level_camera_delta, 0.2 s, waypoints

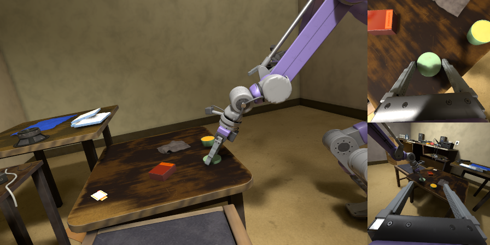R 345 113 1056, -73 17 -66, -68 -7 73, 80. L 48 346 723, -46 85 24, 46 0 89, 72. Camera 363, -4 27 96, 99 16 0

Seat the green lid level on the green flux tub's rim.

L500500500500500500490
